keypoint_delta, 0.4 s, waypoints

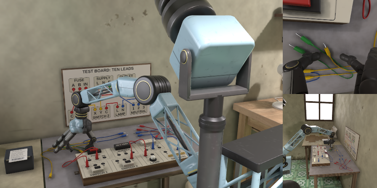R -330 680 1338, -10 99 -4, -93 -11 -35, 59, tips 0 -41 167, 30 122 159, 0 41 171, -30 125 157. Camera 1519, 0 27 96, 100 0 0

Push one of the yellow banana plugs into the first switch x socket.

R500496500515502505484499493t500490508i500502499m500507508r500500501
